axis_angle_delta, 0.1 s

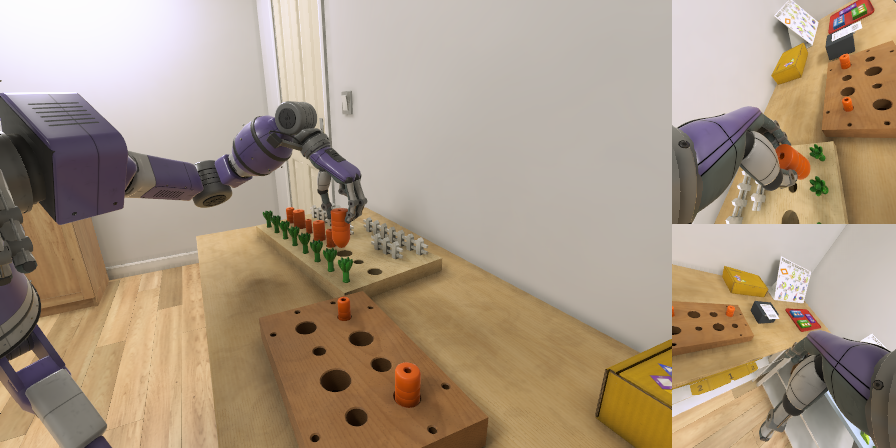R 355 16 282, 0 0 -100, 100 0 0, 96, tips 15 -12 123, 21 106 124, 4 106 125, -13 107 122. L 384 540 167, -1 0 -100, -100 -4 1, 32, tips 15 -23 124, 24 -70 125, 6 -70 125, -10 -42 57. Base. Camera 781 -59 391, -53 78 -32, 83 55 -5

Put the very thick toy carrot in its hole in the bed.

right position: 0.0 0.0 0.0
left position: 3.2 -5.4 0.0; rotation: -0.14 -0.29 -0.95 1.6; gripper: 1.7; thumb: 0.0 -1.4 -0.3; index: -0.1 0.6 -0.1; middle: 0.0 0.8 -0.2; ring: 0.0 0.0 -0.1
base: 0.0 0.0 0.0
